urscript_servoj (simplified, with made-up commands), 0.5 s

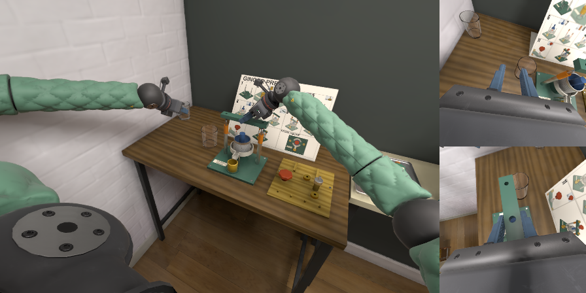R joints 73 -11 -65 66 -93 68 -35, 764 481 218, -14 70 -70, 98 20 0, 33. L joints 55 105 -65 118 -129 35 54, 642 731 221, 78 18 -60, 23 -97 0, 31. Torso joints 724. Base. Head 41 35. Camera 129 68 613, 62 53 -58, 65 -76 0
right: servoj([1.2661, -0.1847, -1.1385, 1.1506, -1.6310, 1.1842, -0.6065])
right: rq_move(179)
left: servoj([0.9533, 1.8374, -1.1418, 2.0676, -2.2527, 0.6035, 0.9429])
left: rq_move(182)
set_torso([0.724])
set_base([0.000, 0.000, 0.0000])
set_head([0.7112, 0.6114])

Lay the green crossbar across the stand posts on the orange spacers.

right: servoj([1.2570, -0.1818, -1.1375, 1.1503, -1.6228, 1.1843, -0.6211])
right: rq_move(212)
